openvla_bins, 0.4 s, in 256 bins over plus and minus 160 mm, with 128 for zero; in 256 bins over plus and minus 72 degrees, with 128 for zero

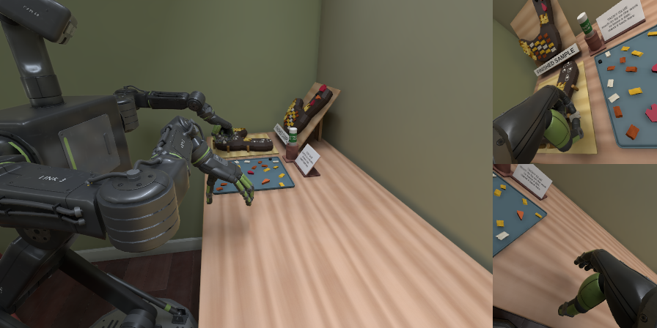R -48 94 708, 3 91 41, 100 -6 5, 88, tips 15 -5 124, 21 98 125, 4 98 126, -12 99 122, -28 99 105. L -99 -92 1166, 2 91 40, -90 20 -39, 3, tips 18 -33 106, 18 -58 108, 6 -45 65, -10 -42 58, -22 -41 52. Base. Camera 461, -4 -91 -41

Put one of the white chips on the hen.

128 128 128 128 128 128 234 128 128 128 128 128 128 128 128 128 128 128 128 128 128 128 115 104 184 129 151 138 1 128 128 128 128 128 128 128 128 128 128 128 128 128 128 128 128 128 128
